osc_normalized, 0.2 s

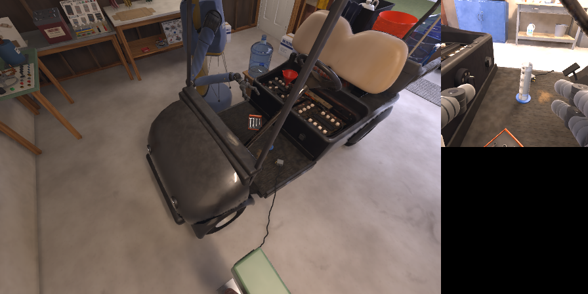R 537 -617 669, 69 -67 -28, -70 -72 -1, 107, tips 0 -65 177, 15 64 178, -15 64 178. Base. Camera 467 -2092 1822, -10 58 -81, 99 17 0

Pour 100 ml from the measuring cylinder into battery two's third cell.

[0.123, -0.182, -0.125, -0.039, -0.027, -0.013, -0.41, 0.000, 0.000, 0.000, 0.000, 0.000, 0.000, 0.000, 0.000, 0.000, 0.000, 0.000, 0.000]
